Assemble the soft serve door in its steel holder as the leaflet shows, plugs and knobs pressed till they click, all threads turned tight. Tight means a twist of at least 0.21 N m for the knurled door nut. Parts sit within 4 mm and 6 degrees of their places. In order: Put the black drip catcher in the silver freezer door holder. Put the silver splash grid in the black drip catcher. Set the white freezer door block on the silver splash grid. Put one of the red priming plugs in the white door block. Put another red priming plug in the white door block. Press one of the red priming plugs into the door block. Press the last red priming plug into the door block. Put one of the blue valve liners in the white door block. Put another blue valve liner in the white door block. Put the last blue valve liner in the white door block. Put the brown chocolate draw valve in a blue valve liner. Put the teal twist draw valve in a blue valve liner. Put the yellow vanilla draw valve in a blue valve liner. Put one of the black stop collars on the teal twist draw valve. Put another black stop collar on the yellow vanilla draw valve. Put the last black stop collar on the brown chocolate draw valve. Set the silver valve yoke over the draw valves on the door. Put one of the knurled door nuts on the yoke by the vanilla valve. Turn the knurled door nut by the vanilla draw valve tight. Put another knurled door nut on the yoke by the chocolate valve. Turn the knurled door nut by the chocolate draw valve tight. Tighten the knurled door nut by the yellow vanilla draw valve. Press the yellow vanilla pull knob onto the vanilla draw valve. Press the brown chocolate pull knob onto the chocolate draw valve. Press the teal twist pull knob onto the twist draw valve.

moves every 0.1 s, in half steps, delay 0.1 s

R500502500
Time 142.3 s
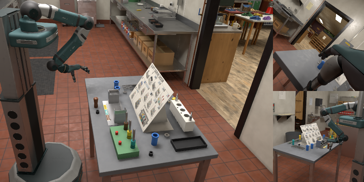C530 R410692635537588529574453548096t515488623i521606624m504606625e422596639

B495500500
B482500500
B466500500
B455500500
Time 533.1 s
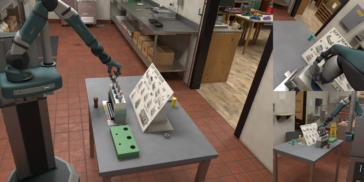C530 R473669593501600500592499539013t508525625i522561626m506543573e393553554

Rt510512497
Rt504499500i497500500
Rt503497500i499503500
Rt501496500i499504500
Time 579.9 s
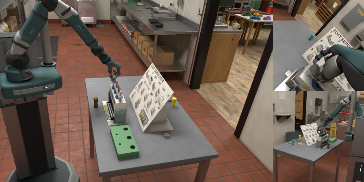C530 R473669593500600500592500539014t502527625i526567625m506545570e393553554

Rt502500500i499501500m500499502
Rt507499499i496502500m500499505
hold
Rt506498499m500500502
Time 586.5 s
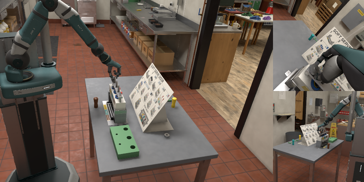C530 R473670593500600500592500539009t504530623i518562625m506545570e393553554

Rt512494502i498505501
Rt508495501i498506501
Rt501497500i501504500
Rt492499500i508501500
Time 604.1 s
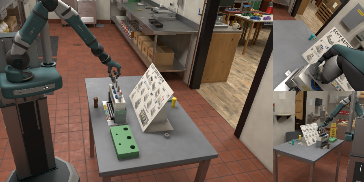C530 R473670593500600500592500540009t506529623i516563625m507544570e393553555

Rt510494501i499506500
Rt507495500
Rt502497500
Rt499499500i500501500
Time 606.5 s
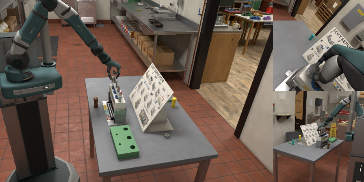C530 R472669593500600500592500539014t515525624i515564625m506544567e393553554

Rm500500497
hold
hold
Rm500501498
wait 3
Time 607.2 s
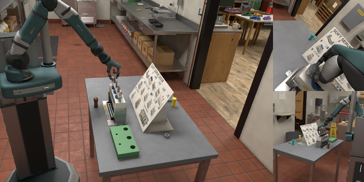C530 R472669593500600500592500539014t515525624i515564625m506545562e393553554

Rt501509498m500500501
Rt500499500i500501500m500500502
Rt499495500i500505500m500500503
Rt495497500i505504500
Rt489500500i511500500m500500502
Rt485505500i515495500m500500502
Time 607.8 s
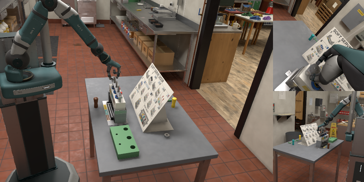C530 R473669593500600500592500539020t512522624i518568625m506545565e393553554

Rt486508500i512492500
Rt494509500i505492500m500500502
Rt504511499i498490498
Rt509512499i493488497
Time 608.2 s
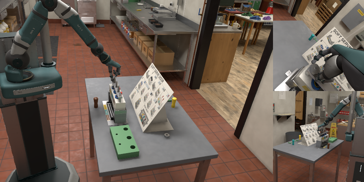C530 R473669593500600500592500539008t497530625i532560625m506544568e393553554

Rt510507500
Rt510505500i494491497m500500501
Ri494491497
Rt511506499i493492496
Rt512506499i493492496
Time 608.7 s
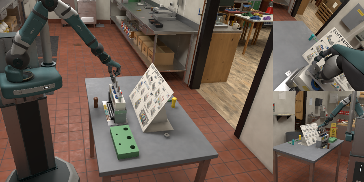C530 R473669593500600500592500539005t501532624i528560626m506544569e393553555

Rt514506498i493492496
Rt515507498i493491496
Rt516507498i494490496
Ri496490497
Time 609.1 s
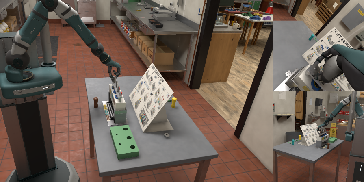C530 R473670593500600500592500540008t503530623i520562625m506544569e393553555

Rt511495501i496502500
Rt510493501i498505500
Rt507494501i499505500
Rt501497500i503503500
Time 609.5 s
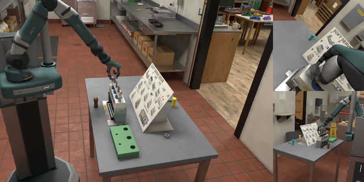C530 R472669593500600500592500540017t513523624i515567625m506545569e393553555

Rt492500500i508501500
Rt486504500i514496500
Rt485508500i514493500
Rt491508500i509492500
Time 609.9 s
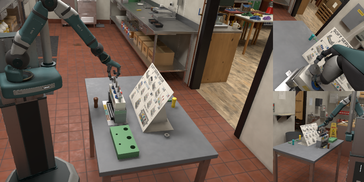C530 R472669593500600500592500539017t503524625i527566625m506545569e393553555

Rt500510500i500491499
Rt507512499i494488497
Rt509512499i492488496
Rt510506500i494491497
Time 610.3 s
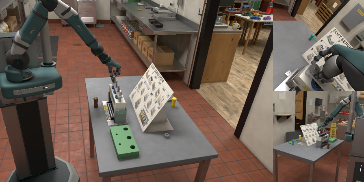C530 R473669593500600500592500539003t500533624i531559625m506545569e393553554

Rt510505500i494491497
Rt511505499i494491497
Rt512505498i493492496
Rt513506498i493492496
Rt514506498i492492496
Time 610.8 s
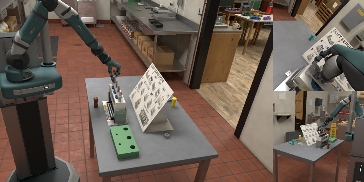C530 R473669593500600500592500539006t501532624i527560626m506545569e393553555

Rt515507499
Rt516508499i495490497
hold
Rt511505499i499493498
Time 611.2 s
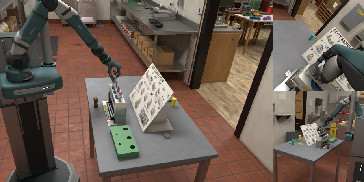C530 R473670593500600500592500539009t504530623i518562625m506545569e393553554

Rt509498500i499500499
Rt508493501i499505500
Rt507494501i499505500
hold
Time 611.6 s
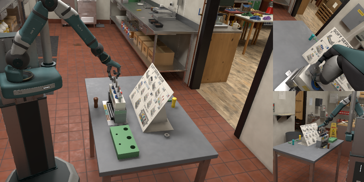C530 R472670593500600500592500540016t511524624i516566625m506545569e393553555

hold
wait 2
Rt500501500i500501500m500500502
Rt500502500i500502500m500499504
Rm500499504
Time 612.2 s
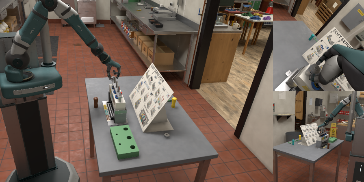C530 R472669593500600500592500539021t515521625i515569625m506544569e393553555

Rt500506500i500496500m500500503
Rt500506500m500500502
Rt500501500i500495500
Ri500495500
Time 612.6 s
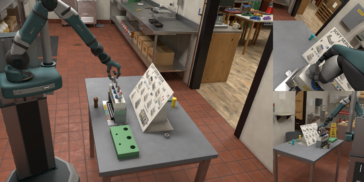C530 R472669593500600500592500539016t515524625i515568625m506544574e393553554

Ri500495500
Rt500506499i500498499
Rt501511498i501495498m500500498
Rt501514497i501492497m500500497
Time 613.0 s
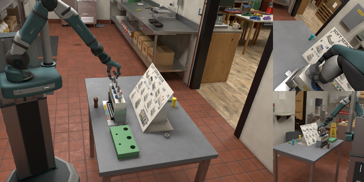C530 R473669593500600500592500539015t515524625i515565625m506543574e393553554

Ri501491498m500500497
Rm500500497
Rm500500497
Rm500500497
hold
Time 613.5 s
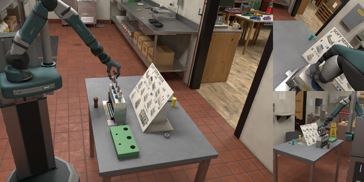C530 R472669593500600500592500539014t515526625i515565625m506544570e393553554

Rm500500497
hold
Rm500500497
hold
Rm500501497
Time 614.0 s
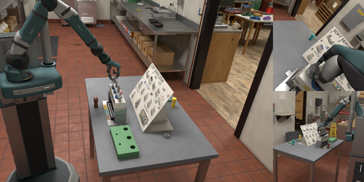C530 R472669593500600500592500539014t515526625i515565625m507544565e393553554

hold
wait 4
Rt501507498i501493498m500500501
Rt500497500i500503500m500500502
Rt499495500i501505500m500500503
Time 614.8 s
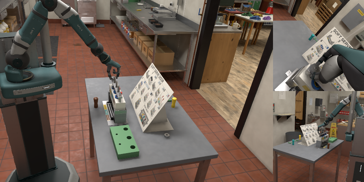C530 R472669593500600500592500539015t515525624i515565625m507545563e393553554

Rt494497500i506504500
Rt487502500i512499500m500500502
Rt484507500i515494500m500500502
Rt488509500i511492500
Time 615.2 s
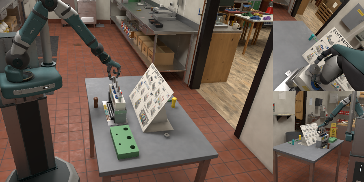C530 R473669593500600500592500539019t506523625i525568625m507545566e393553554

Rt497509500i504491499m500500502
Rt505511500i496489498
Rt510512499i493488497
Rt510507500i493491498
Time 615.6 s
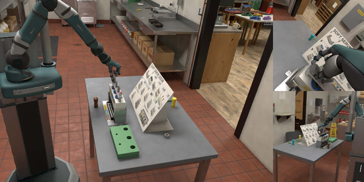C530 R473669593500600500592500539004t500533625i531559625m507545568e393553554

hold
Rt510505499i493492496m500500501
Rt512506498i493492496
Rt514506498i493492496
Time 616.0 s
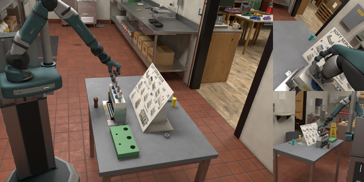C530 R473669593500600500592500539005t501532624i527560625m507545569e393553555

Rt515506498i493492496
Rt516507499i493491497
Rt517508499i494490497
Ri497490497
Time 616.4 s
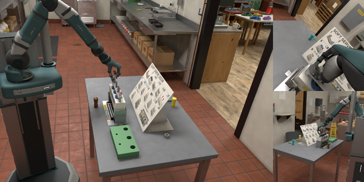C530 R473670593500600500592500540008t503531623i518563625m507545569e393553555

Rt513495501i498503500
Rt513492501i499506500
Rt511493501i499506500
Rt500497500i502503500
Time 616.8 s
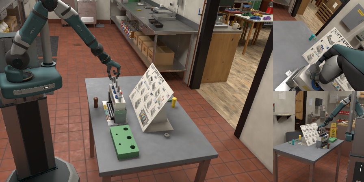C530 R472669593500600500592500540018t515523624i515567625m507545569e393553555

Rt490500500i509500500
Rt484505500i515495500
Rt484508500i515492500
Rt492509500i508492500
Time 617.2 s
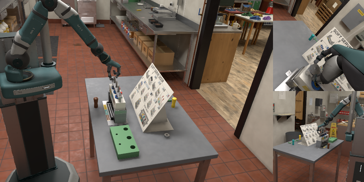C530 R472669593500600500592500539017t503524625i527566626m507545569e393553555

Rt501511500i499490499
Rt508512499i493488497
Rt509511499i493488497
Rt510506500i494491497
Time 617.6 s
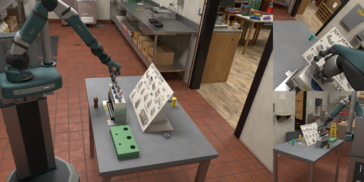C530 R473669593500600500592500539003t500534625i530559626m507545569e393553554

Ri494492497
Rt511505499i493492496
Rt513506498i493492496
Rt514506498i492492496
Rt515506498i492492496
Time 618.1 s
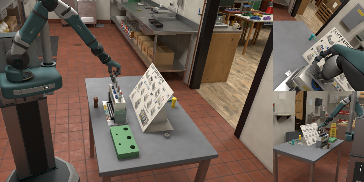C530 R473670593500600500592500539006t501532624i526561625m507545569e393553555

Rt516507498i493491496
Rt517508498i496490497
Rt516508499
Rt513503500i500495499
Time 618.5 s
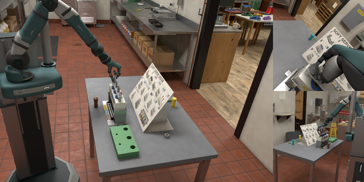C530 R473670593500600500592500540008t504531623i517562625m507545569e393553554

Rt513495501i499502500
Rt513491502i498507501
Ri499505500
Rt502497500
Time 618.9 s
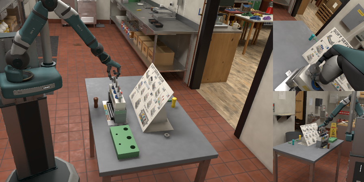C530 R472669593500600500592500540017t514524624i515566626m507545569e393553555

hold
Rt498499500
Rt500501500
Rt500501500i500501500m500500502
Rt499501500i500502500
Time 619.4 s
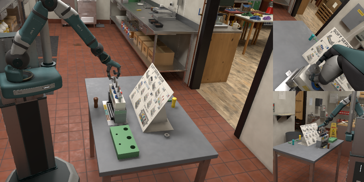C530 R472669593500600500592500539021t516521624i515569625m507545570e393553555

Rt499501500m500500502
Rt499505500i500495500m499499503
Rt500505500i500495500
Rt500505500i500495500
Rt501500500i500494500m500500501
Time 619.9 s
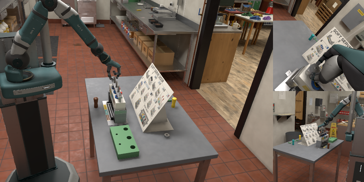C530 R472669593500600500592500539016t515524625i515567626m506543573e393553554

Rt500499500
Rt500505499i500497499
Rt500511498i501494498m500500498
Rt501515497i502491497m500500497
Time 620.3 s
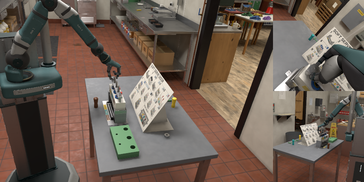C530 R473669593500600500592500539015t515524625i515565626m506543574e393553554

Rt501513497m500500497
Rm500500497
Rm500500497
Rt501511497i501490497m500500497
hold
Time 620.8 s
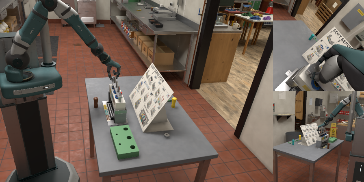C530 R472669593500600500592500539014t515526624i516565625m506544570e393553554

Rm500500497
hold
Rm500500497
hold
Rm500501498
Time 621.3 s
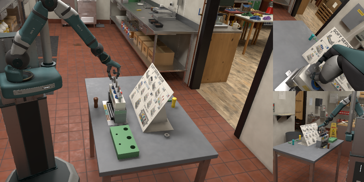C530 R472669593500600500592500539014t515525624i515564625m506544565e393553554

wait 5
Rt501505499i501495499m500500501
Rt500496500i500504500m500500502
Rt498496500i502505500m500500503
Rt492498500i507503500m500500503
Rt486503500i513498500
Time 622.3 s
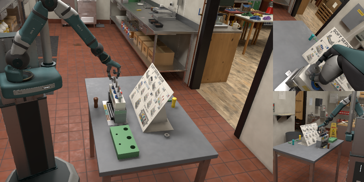C530 R473669593500600500592500539020t514522624i517568625m506545566e393553554

Rt485507500i515493500m500500502
Rt490508500i510492500
Rt498509500i501491499m500500502
Rt506511500i495489498
